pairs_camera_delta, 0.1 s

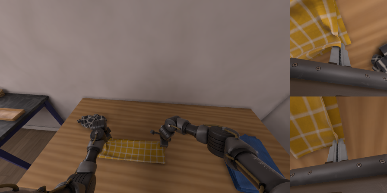R 126 339 828, -1 62 79, 9 -78 62, 2. L -289 321 849, -3 67 74, -72 -53 45, 2. Base. Head 7 41. Camera 1649, 0 -75 -66

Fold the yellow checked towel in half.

R: position x=+0 y=+2 z=+14 rotation rx=-1.0 ry=+0.0 rz=-0.1 grip=-1 | L: position x=+1 y=+2 z=+14 rotation rx=-1.4 ry=-1.8 rz=-2.4 grip=-2 | base forward=+0 left=+0 turn_left=+0.0
